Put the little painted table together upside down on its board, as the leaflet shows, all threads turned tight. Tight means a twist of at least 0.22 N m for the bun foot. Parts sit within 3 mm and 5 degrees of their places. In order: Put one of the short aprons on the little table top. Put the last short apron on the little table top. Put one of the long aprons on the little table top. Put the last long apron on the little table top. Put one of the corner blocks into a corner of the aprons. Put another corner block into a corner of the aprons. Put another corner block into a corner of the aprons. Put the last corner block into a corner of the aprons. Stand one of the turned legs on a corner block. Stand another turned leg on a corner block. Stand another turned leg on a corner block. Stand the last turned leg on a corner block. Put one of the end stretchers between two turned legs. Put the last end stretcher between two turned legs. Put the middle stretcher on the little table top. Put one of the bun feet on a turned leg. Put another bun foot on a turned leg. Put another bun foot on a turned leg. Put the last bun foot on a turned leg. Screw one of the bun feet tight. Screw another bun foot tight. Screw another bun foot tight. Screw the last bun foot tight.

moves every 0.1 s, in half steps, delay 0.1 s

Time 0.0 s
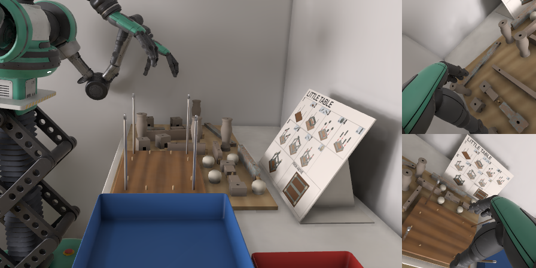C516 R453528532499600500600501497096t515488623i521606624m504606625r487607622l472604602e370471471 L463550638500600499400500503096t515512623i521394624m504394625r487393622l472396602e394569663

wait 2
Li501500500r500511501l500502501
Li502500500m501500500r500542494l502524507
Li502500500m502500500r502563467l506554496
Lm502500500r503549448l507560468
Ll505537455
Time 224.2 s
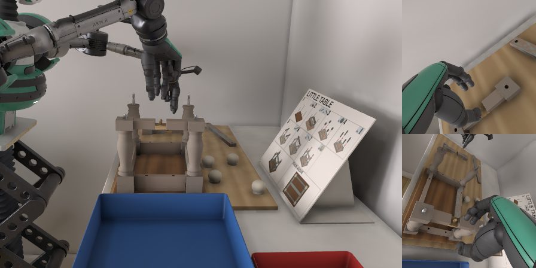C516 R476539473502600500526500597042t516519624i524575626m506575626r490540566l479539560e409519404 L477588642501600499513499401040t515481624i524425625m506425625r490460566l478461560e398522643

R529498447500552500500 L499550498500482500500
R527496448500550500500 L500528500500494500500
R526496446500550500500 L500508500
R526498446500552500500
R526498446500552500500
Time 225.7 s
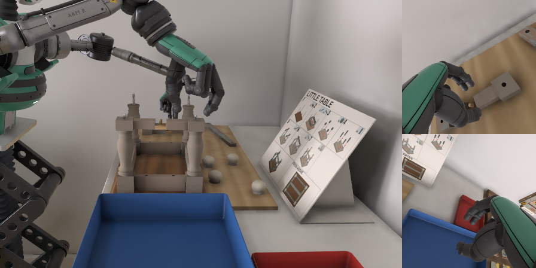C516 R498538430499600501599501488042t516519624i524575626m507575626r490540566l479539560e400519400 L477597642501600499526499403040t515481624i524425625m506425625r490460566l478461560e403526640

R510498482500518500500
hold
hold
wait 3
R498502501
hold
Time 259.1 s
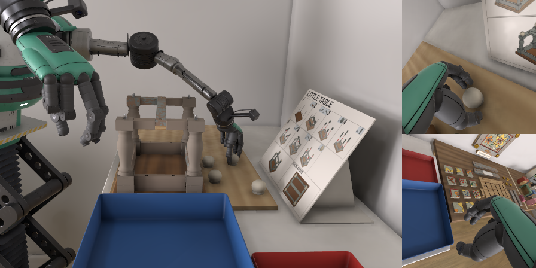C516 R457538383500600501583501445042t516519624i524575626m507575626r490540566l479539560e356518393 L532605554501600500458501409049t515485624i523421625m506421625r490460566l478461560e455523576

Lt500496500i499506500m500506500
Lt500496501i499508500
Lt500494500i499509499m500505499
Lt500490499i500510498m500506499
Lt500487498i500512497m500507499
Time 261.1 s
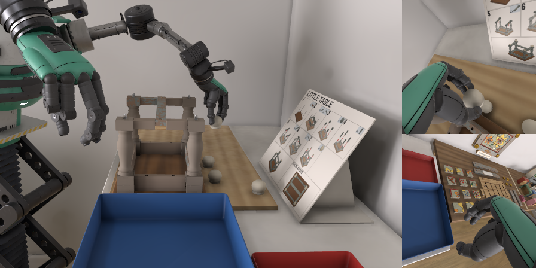C516 R458538383500600501583501445042t516519624i524575626m507575626r490540566l479539560e356518393 L514567537501600500442501418032t516479625i521431626m503432626r490460566l478461560e451500586

L452410454500514500500e482454495
L449414451500516500500
L445420448500516500500
L440430442501518502500
L433444436501520502500
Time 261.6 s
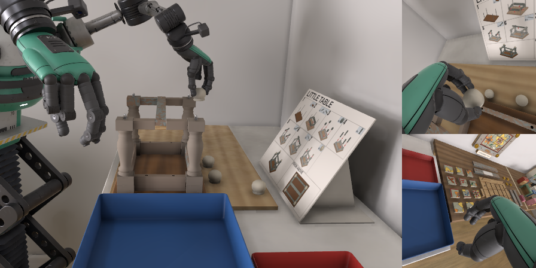C516 R458538383499600501583501445042t516519624i524575626m507575626r490540566l479539560e356518393 L500544524502600500431501428032t516479625i521431626m503432626r490460566l478461560e447489584

L428460430498522501500e487472473
L424476427498524501500e489474466
L422494426500524500500
L421506424500524500500
L424516425500524500500
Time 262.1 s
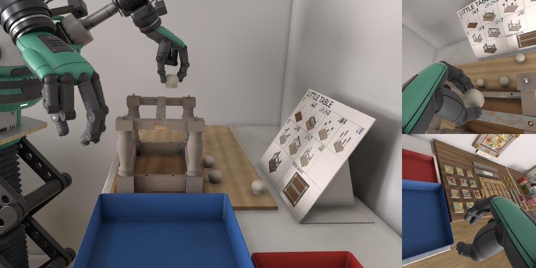C516 R457538383500600501583501445042t516519624i524575626m507575626r490540566l479539560e356518393 L481535506501600500418501443032t516479625i521431626m503432626r490460566l478461560e444482576

L424520425500524500500e496496449
L422522426498524501500e494496443
L426524431499522503500e492498444
L449530451499516503500
L472534473500508500500
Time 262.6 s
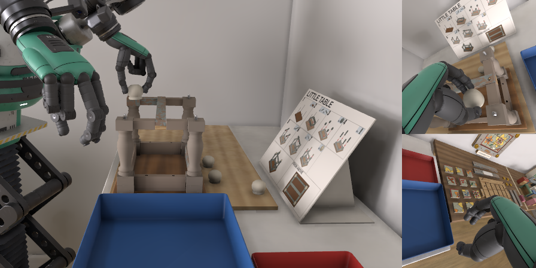C516 R457538383500600501583501445042t516519624i524575626m507575626r490540566l479539560e356518393 L460541486501600500407501462032t516479625i521431626m503432626r490460566l478461560e442481562

L491522491
hold
L501500502498500501500
hold
hold
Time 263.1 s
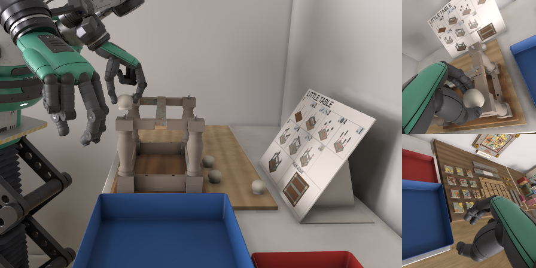C516 R458538383500600501583501445042t516519624i524575626m507575626r490540566l479539560e356518393 L457546483501600500406501465032t516479625i521431626m503432626r490460566l478461560e443483558

L501506502501500502500
L500514504502500504500
L500514504
L499510503
L500508500
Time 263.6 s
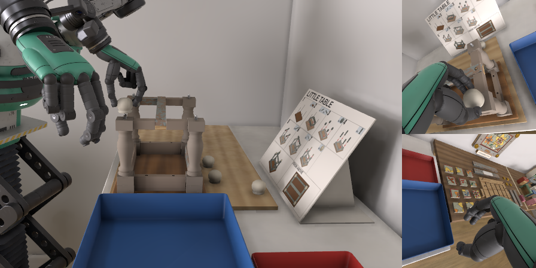C516 R458538383500600501583501445042t516519624i524575626m507575626r490540566l479539560e356518393 L457548483499600500406499466032t516479625i521431626m503432626r490460566l478461560e443484559

L500510500
L500510500
L500510500
hold
hold
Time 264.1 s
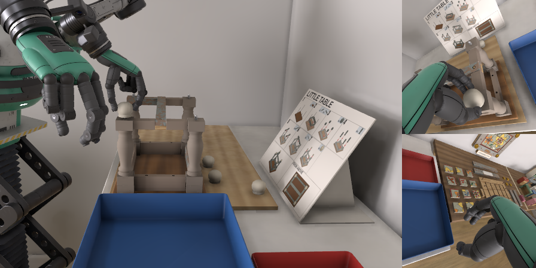C516 R457538383500600501583501445042t516519624i524575626m507575626r490540566l479539560e356518393 L457550483499600500406499466032t516479625i521431626m503432626r490460566l478461560e444485558

L500502500500538500500
L499502498500578500500e512504565
L499502498499594498500
L499502498499596498500e511514585
L499502498499596498500
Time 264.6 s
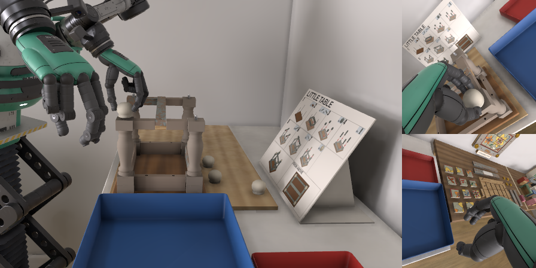C516 R457538383500600501583501445042t516519624i524575626m507575626r490540566l479539560e356518393 L456551483499600500400499509032t516479625i521431625m503432626r490460566l478461560e446486569

L499502498499596498500
L497502499499598498500e508542574
L497502499499598498500
L497502499498596501500
L498502501498590501500
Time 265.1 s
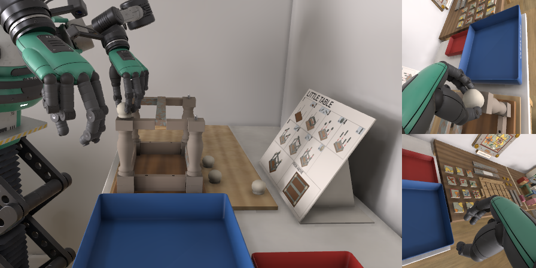C516 R457538383499600501583501445042t516519624i524575626m507575626r490540566l479539560e356518393 L456551483500600501443499582032t516479625i521432625m503432626r490460566l478461560e449495588

L500502500497558499500
Le503512505
hold
hold
L500502500500502500500t498496499i500499500m501499499
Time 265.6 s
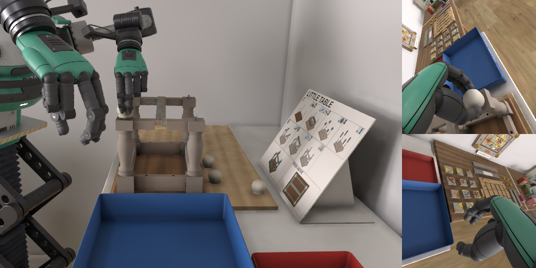C516 R457538383500600501583501445042t516519624i524575626m507575626r490540566l479539560e356518393 L456551483501600500482500598032t517480625i521432625m503433626r490460566l478461560e450502592

Lt500499500i500499500m500499500
L500500500500500500500t500501500
L500498500t500501500m499500500
L500488500t500501500i500499500m500499500
L500474500t500502500i500498500m500498500
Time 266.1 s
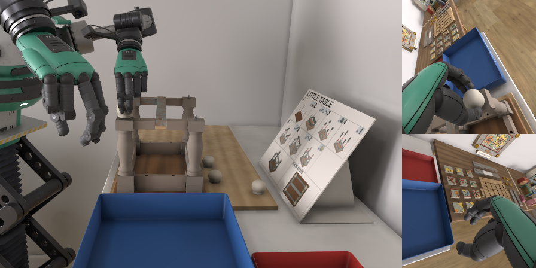C516 R457538383500600501583501445042t516519624i524575626m507575626r490540566l479539560e356518393 L456550483501600500482500598036t517482625i521430626m503431626r490460566l478461560e450502592

L503454505500498500500t500504500i500494500m500493500
L508444518500494500500t499507499i501489500m501489500e488476517
L524458553500482500500t499505499i502492500m502491500e479482545
L541484585500470500500e470496573
L549498601501462502500t499500500i502499500m502498500
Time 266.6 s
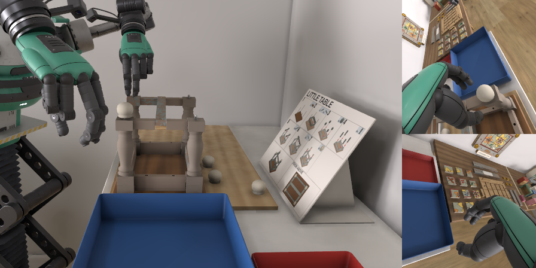C516 R457538383500600501583501445042t516519624i524575626m507575626r490540566l479539560e356518393 L459540490501600500473500596053t516488625i522420626m505420626r490460566l478461560e448498596

L551498602501462502500
L551498600500464500500
L550500598500464500500e458516566
L550498598502462499500e457514559
L550498598502462499500e458516552
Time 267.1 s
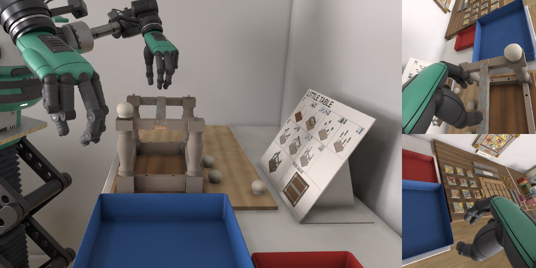C516 R457538383500600501583501445042t516519624i524575626m507575626r490540566l479539560e356518393 L473540516500600500442500581053t515488625i524420626m506419626r490460566l478461560e437502617

L550498598501462502500e458516548
L551500600501464502500
L552498599502464499500
L550498598502462499500
L550500598502462499500
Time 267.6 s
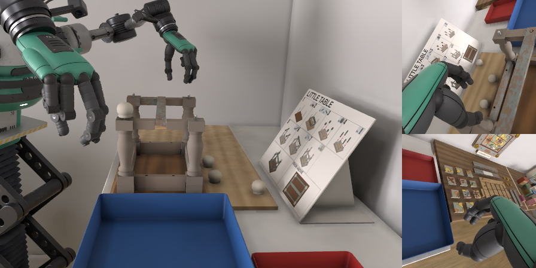C516 R457538383500600501583501445042t516519624i524575626m507575626r490540566l479539560e356518393 L487540543500600500418500557053t515488625i524420626m506419626r490460566l478461560e427507629

L550500598500462500500
L550498598500464500500
L551498600503464501500
L551498600503462501500e484500508
L550500598500462500500
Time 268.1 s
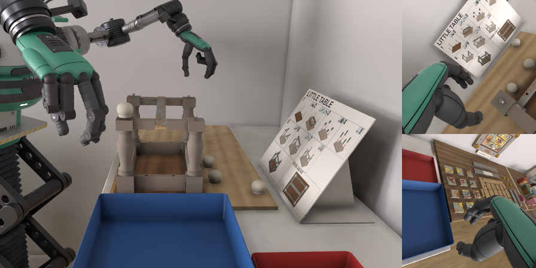C516 R457538383500600501583501445042t516519624i524575626m507575626r490540566l479539560e356518393 L501540569499600500403499526053t515488625i524420626m506419626r490460566l478461560e420512635

L552498597499464498500
L549500596502464499500
L541498580502470499500
L529498559502478499500
L516498530502488499500
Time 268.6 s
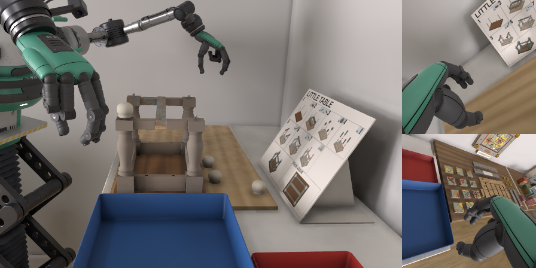C516 R458538383500600501583501445042t516519624i524575626m507575626r490540566l479539560e356518393 L514539593499600500400499495053t515488625i524420626m506419626r490460566l478461560e418512636

L504498509
hold
L500500500500500500500
hold
hold
B500499506
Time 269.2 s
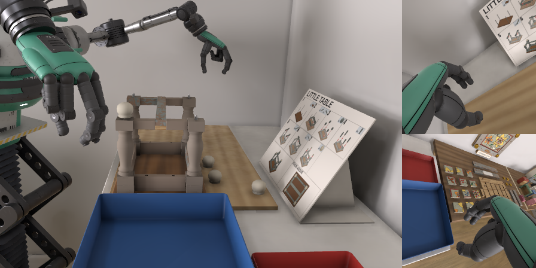C516 R457538383500600501583501445042t516519624i524575626m507575626r490540566l479539560e356518393 L515539596499600500400499491053t515488625i524420626m506419626r490460566l478461560e419512636

B500497518
B500495531
B500493542
B499492553
B499490562
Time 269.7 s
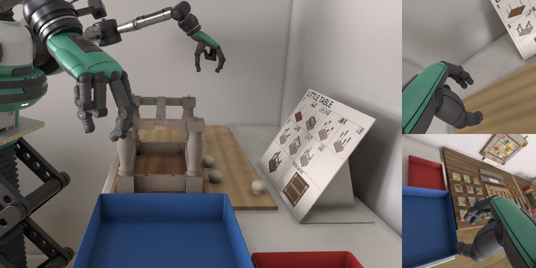C516 R468538390500600501588501452042t516519624i524575626m507575626r490540566l479539560e366518391 L508539606499600500401499483053t515488625i524420626m506419626r490460566l478461560e409512638

B500489569
B500488574
B500488578
B500488579
B500488577
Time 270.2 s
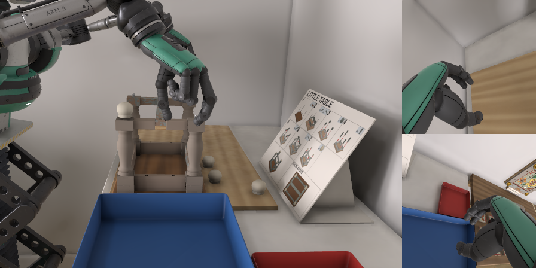C516 R497538417499600500597501476042t516519624i524575626m507575626r490540566l479539560e398518393 L480539637499600500409499459053t515488625i524420626m506419626r490460566l478461560e376512642

B500488573
B500489568
B500491561
B500492551
B500494540
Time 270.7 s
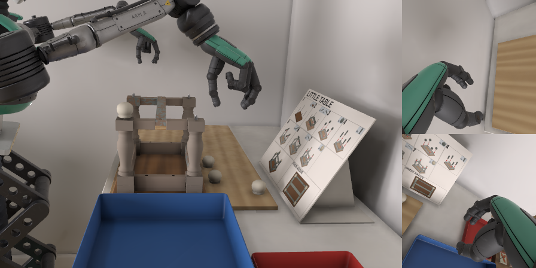C516 R518538452499600500600501502042t516519624i524575626m507575626r490540566l479539560e430518402 L445539659500600500423500436053t515488625i524420626m506419626r490460566l478461560e343512638

B500496528
B500498515
hold
hold
hold
